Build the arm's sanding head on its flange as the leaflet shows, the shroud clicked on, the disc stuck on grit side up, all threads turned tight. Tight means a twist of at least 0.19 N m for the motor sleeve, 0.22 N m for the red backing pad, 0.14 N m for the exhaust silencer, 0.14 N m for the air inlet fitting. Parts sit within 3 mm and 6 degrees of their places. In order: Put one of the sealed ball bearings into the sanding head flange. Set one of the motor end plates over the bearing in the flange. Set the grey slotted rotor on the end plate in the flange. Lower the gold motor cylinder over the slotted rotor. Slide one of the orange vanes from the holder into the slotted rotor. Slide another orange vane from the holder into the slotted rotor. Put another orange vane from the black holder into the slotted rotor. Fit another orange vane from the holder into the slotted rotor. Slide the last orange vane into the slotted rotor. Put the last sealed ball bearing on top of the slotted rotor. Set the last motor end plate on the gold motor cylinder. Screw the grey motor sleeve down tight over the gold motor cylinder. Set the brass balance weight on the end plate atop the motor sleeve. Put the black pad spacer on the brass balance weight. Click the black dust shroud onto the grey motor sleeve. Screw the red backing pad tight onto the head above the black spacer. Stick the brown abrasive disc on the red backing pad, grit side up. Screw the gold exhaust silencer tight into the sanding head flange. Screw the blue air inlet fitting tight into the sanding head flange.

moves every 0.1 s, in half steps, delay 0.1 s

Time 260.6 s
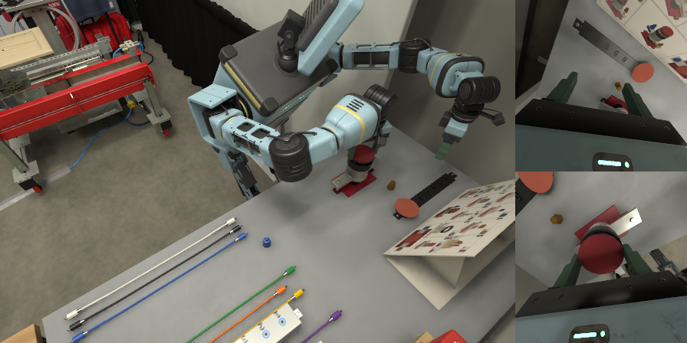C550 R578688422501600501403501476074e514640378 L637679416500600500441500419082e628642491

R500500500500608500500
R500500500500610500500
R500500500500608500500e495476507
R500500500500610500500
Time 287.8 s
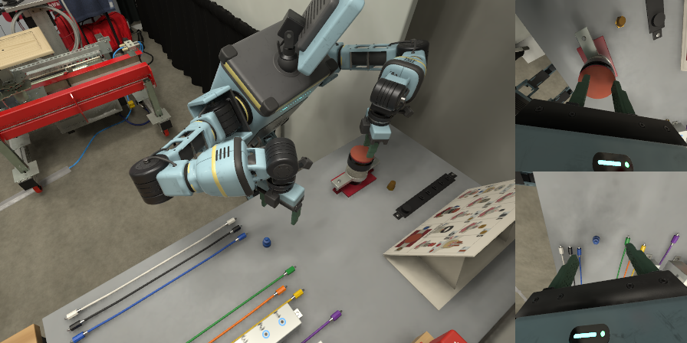C550 R507679363500600500579500438086e432642366 L582681419500600501500501400042e622638484

L569512477498410500500e505496509
L562528480498408498500
L550542484500408498500
L541558488500408500500
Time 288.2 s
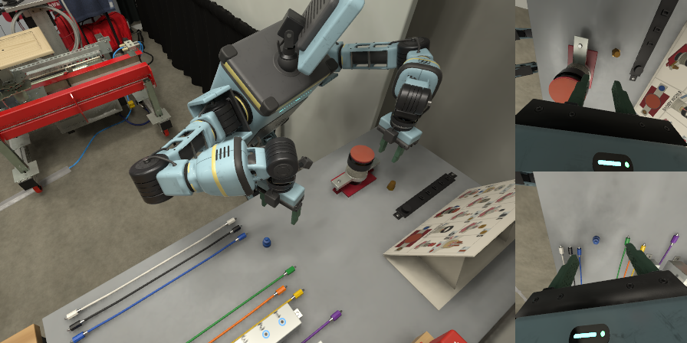C550 R507679363500600500579500438086e432642366 L596684414500600500562500421042e624638486

L535564489500408500500e506520501
L531566491500408500500e507520503
L527564492498410498500e506524499
L519558495500420498500e504520499
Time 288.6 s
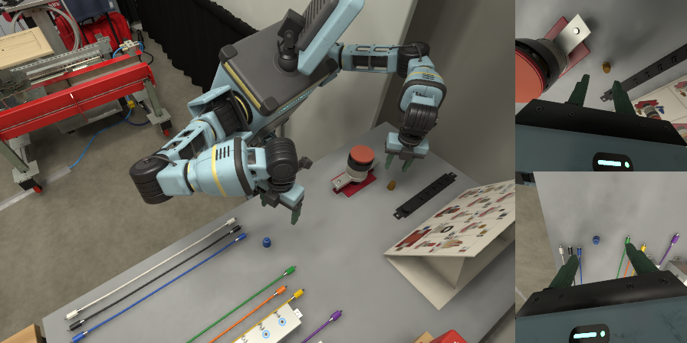C550 R507679363500600500579500438086e432642366 L604697412499600501598501480042e626644486

L512548496500436500500e501516496
L504528497498464500500
L500510500500488500500
L500500500500498500500
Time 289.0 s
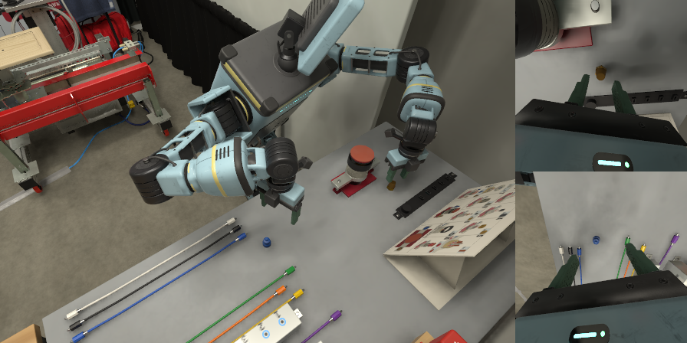C550 R507679363500600500579500438086e432643366 L607708411500600500596500527042e626647486

hold
hold
L498522502
L498544502
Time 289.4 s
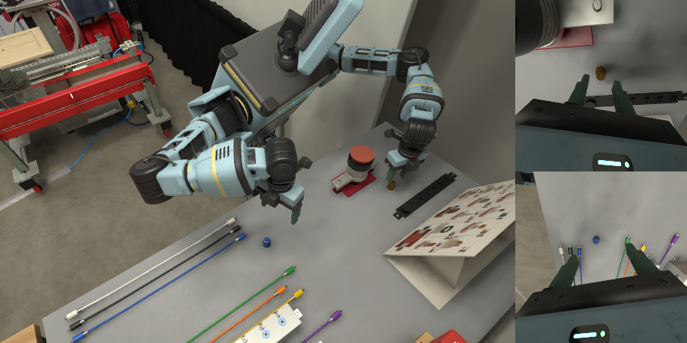C550 R507679363500600500579500438086e432642366 L607708411500600500596500528042e626647486

L500546500
L500536500
L500522500
L500506500
